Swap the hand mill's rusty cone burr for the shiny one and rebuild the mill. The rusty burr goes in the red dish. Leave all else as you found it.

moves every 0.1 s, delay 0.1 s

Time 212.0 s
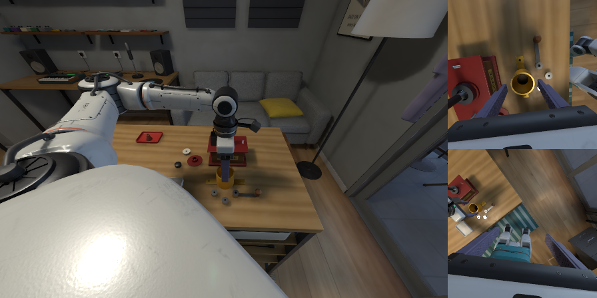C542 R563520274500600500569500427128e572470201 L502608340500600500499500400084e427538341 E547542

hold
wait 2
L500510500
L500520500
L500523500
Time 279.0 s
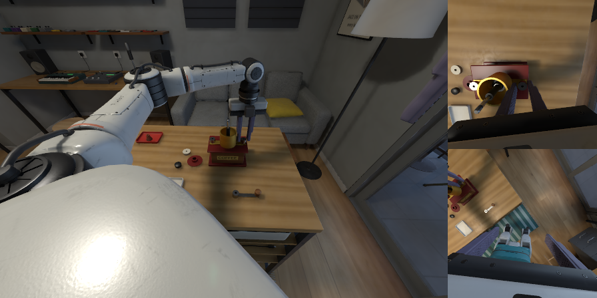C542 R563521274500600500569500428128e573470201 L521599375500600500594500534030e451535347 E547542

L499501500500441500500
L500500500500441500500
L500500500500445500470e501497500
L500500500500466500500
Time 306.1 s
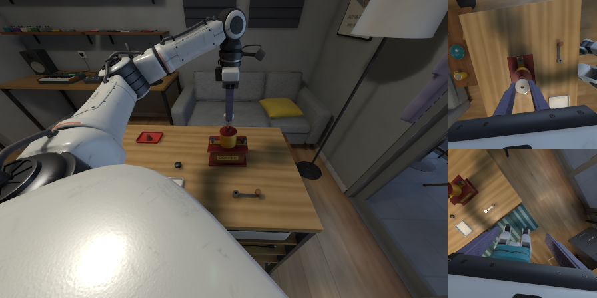C542 R563520274500600500569500427128e572470201 L505572375500600500500500400037e441530345 E547542

L499506500
L499506500
L500506500
L500506500
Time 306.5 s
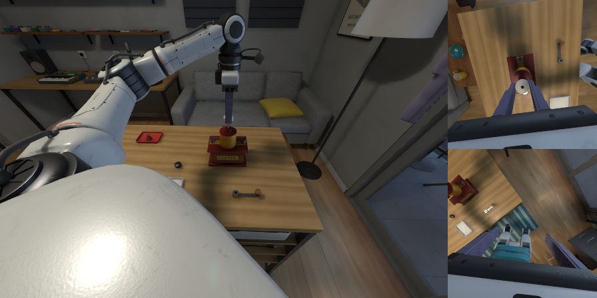C542 R563520274500600500569500427128e573470201 L505574375500600500500500400037e440531345 E547542

L500505500
L500504500
hold
hold
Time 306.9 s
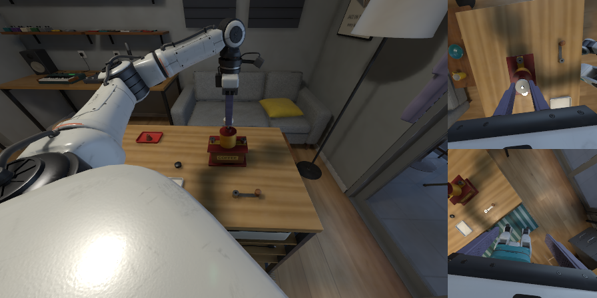C542 R563520274500600500569500427128e573470201 L505577375500600500500500400037e440531345 E547542

hold
L500507500
L500513500
L500515500
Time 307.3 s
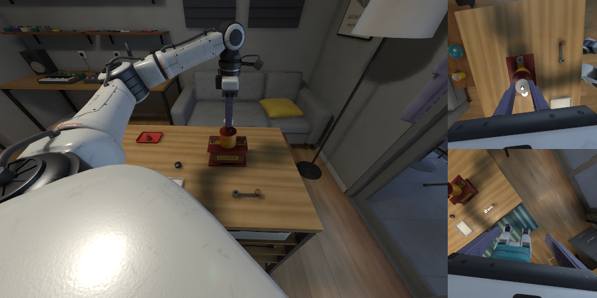C542 R563520274500600500569500427128e572470201 L505579375499600500500500400037e439533345 E547542

L500513500500501499515
L500508500
L500503500500500500500
L500500500
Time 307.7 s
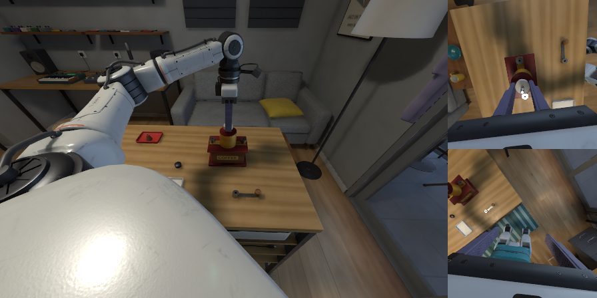C542 R563520274500600500569500427128e573470201 L505583375500600500499500400052e438534345 E547542

hold
hold
L500491500
L500482500
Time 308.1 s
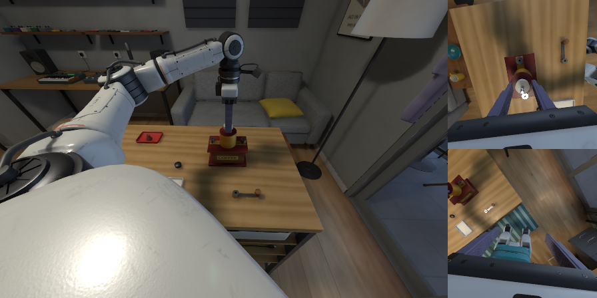C542 R563520274500600500569500427128e573470201 L504582375500600500499500400052e439533345 E547542

L501472500
L501467498500500500492
L502470486e502485499
L503479472500500500487e497485498
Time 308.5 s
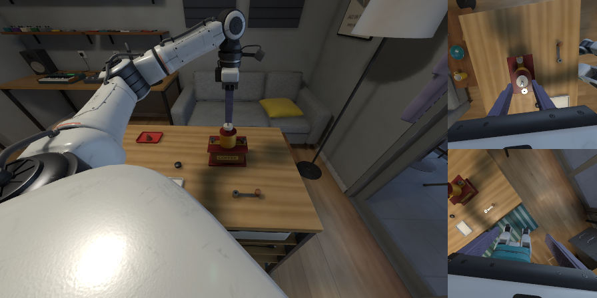C542 R563520274500600500569500428128e572470201 L505569373500600500499500400048e440529345 E547542

L504501461e490494497
L506523456
L506537458
L505544462
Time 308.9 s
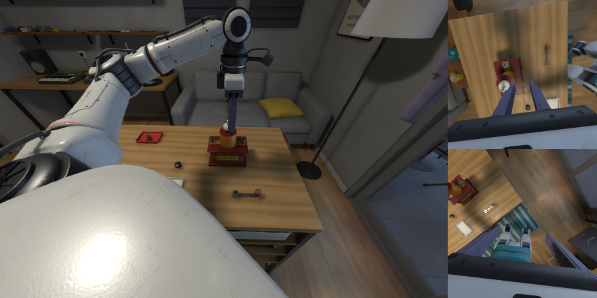C542 R563520274500600500569500427128e573470201 L508576355500600501499501400039e436529344 E547542

L504547464
L505547464
L505547465
L504546465499500500500
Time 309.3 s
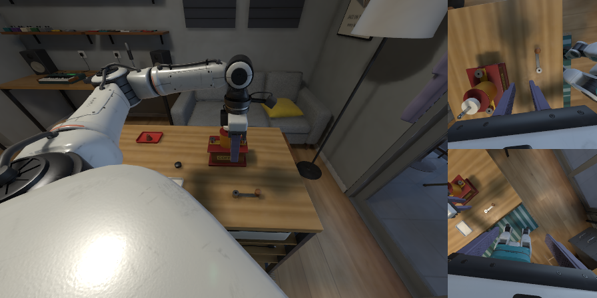C542 R563520274500600500569500427128e572470201 L510597340500600501499501400039e435536344 E547542

L504545466e508510502
L504543468
L503535478
L502526488
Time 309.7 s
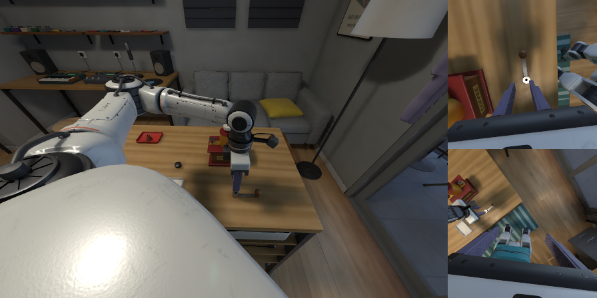C542 R563521274500600500569500427128e572470201 L511615327499600500499500400039e439541345 E547542

L501515496
hold
hold
hold
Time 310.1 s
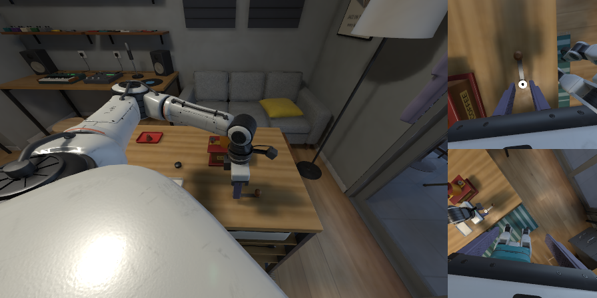C542 R563520274500600500569500427128e573470201 L512619326500600500499500400039e440543345 E547542

L500500500
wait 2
L500507500500500501500
L500514499500500502500
L500515499500500503500
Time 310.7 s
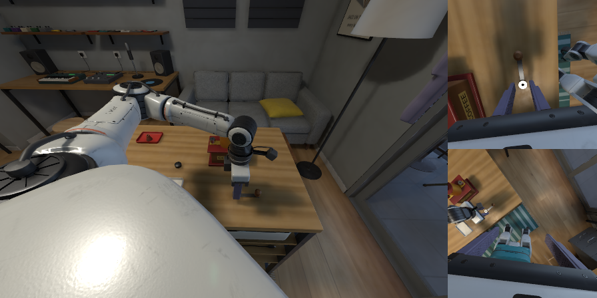C542 R563520274500600500569500427128e573470201 L512622325498600500499500400039e441544345 E547542

L500513500
L500508500500501501500
hold
L500500500500500500500
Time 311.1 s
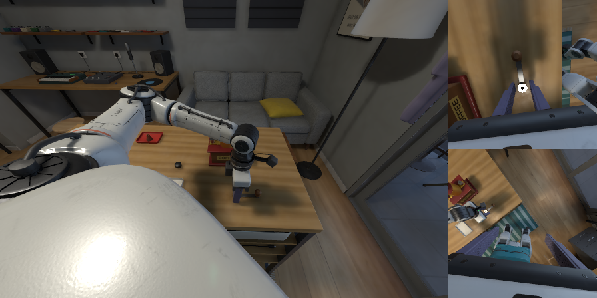C542 R563520274500600500569500427128e573470201 L512626325496600500498500400039e443545346 E547542

L500500500500500500461
hold
hold
hold
hold
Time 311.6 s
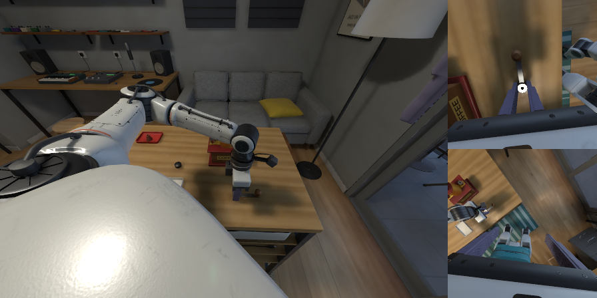C542 R563520274500600500569500427128e573470201 L512626325496600500498500400023e443545346 E547542

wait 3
L500490500
L500479501
L499470506
L498463513
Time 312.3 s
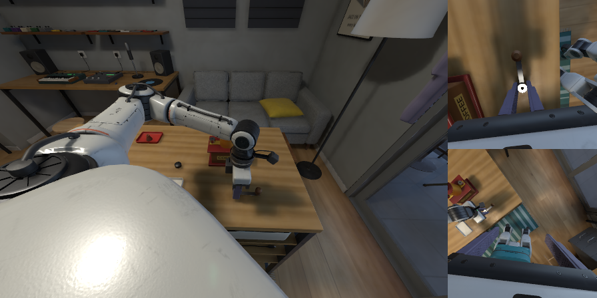C542 R563520274500600500569500427128e573470201 L512620326496600500498500400023e442543346 E547542

L497458522500499500500
L496455530500499499500
L495454534e489483497
L495455534e493483498
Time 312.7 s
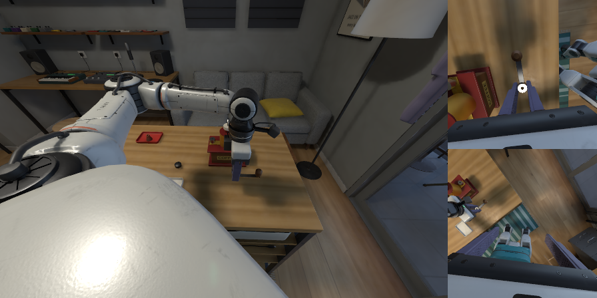C542 R563521274500600500569500428128e573470201 L510601336497600500499500400023e436536344 E547542

L496455534500499500500
L496455535500499499500
L496456536
L495458536
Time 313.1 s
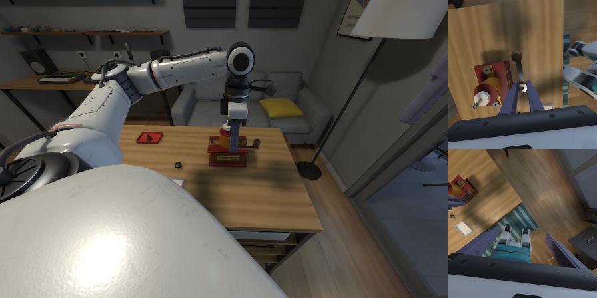C542 R563521274500600500569500427128e573470201 L508581352499600499500499400023e436531344 E547542

L495464541501500499500
L494473545
L494493539
L496510529
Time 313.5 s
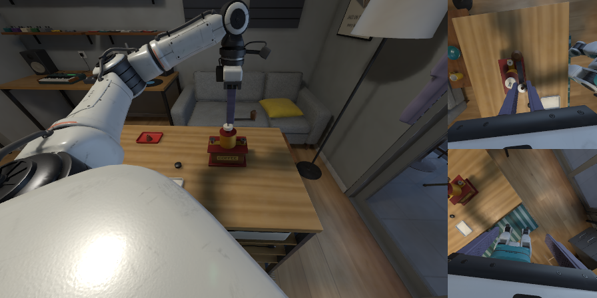C542 R563521274500600500569500427128e573470201 L505567369500600498500498400023e440527345 E547542

L498514516
L500509506
L500504501
hold
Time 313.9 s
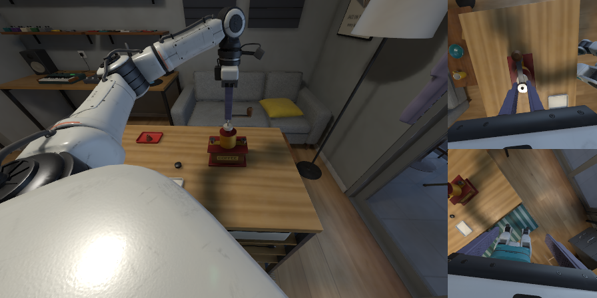C542 R563521274500600500569500427128e573470201 L504572375500600500500500400023e441529345 E547542

hold
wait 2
L500501499
L501504499500499499500
L501505500e497497499
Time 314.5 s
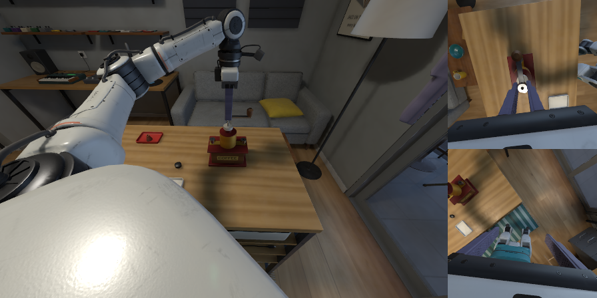C542 R563521274500600500569500427128e573470201 L504572375500600500500500400023e440529345 E547542

L500505500e497497499
L500505500e499501500
L500506500
L500505500
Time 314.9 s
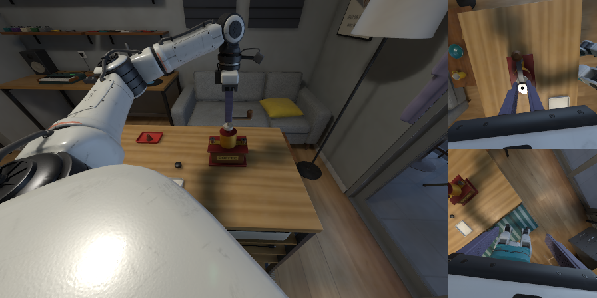C542 R563520274500600500569500427128e573470201 L504574375500600500501500400023e439529345 E547542

L500505500
L500506500
L500506500
L500505500
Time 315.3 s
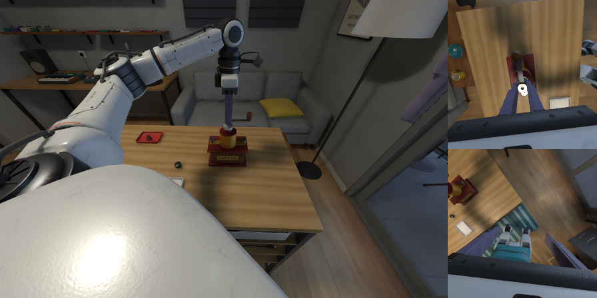C542 R563520274500600500569500427128e572470201 L504577375500600500501500400023e439530345 E547542

L500505500
L500505500
L500506500
L500504500
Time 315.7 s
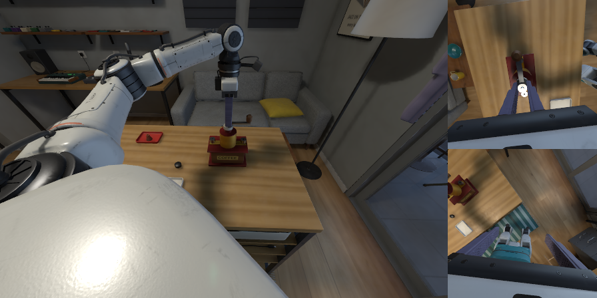C542 R563520274500600500569500427128e572470201 L504579375500600500501500400023e438531345 E547542

L500502500
hold
hold
L500500500500500500515
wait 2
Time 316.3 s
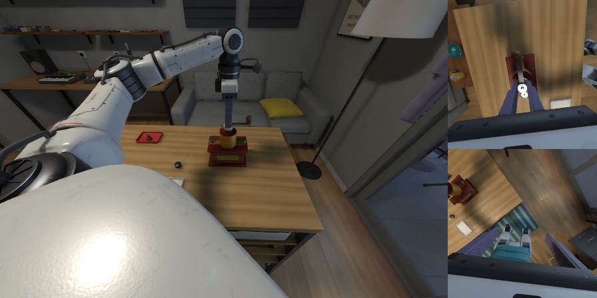C542 R563520274500600500569500427128e572470201 L504580375500600500501500400023e438531345 E547542

hold
hold
hold
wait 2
L500492500
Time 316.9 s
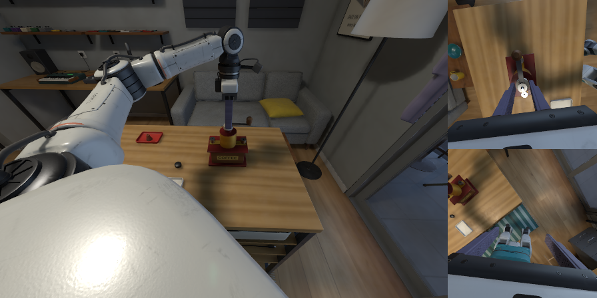C542 R563520274500600500569500427128e573470201 L504580375500600500501500400038e438531345 E547542

L500482500
L500472499
L498470499
L486484496
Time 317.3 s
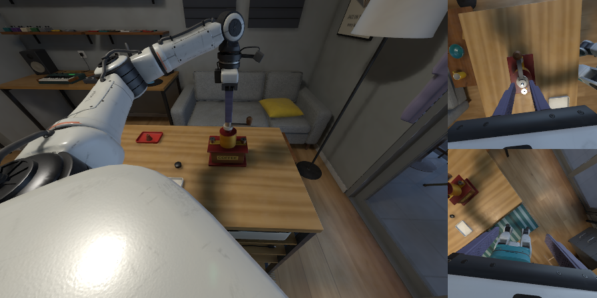C542 R563520274500600500569500427128e572470201 L504570375501600500501500400038e440528345 E547542

L471503493500500501503
L462522491
L459534490500501500500
L458539490
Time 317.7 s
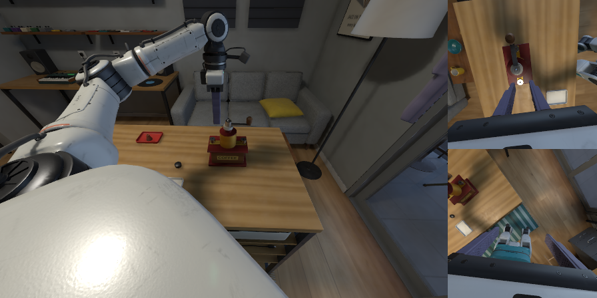C542 R563520274500600500569500427128e573470201 L489577371500600500500500400041e425532340 E547542

L458539490
L458539489
L458539489
L458539489
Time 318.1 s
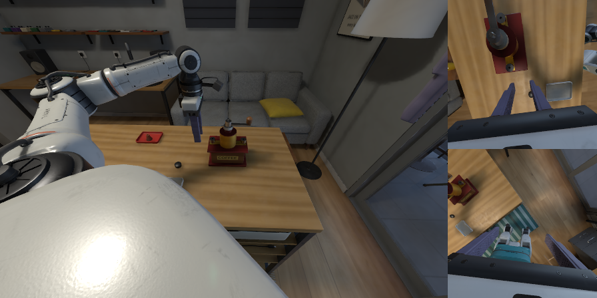C542 R563520274500600500569500427128e573470201 L471595366500600500500500400041e406537329 E547542

L459539489500500500503
Re500499500 L459538490e472503470
L462536491
L474532494
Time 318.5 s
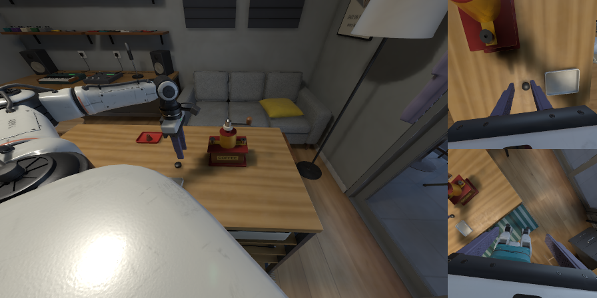C542 R563521274500600500569500427128e573470201 L453612362500600501500501400044e394538315 E547542

L486526496
L495514499
hold
L500500500
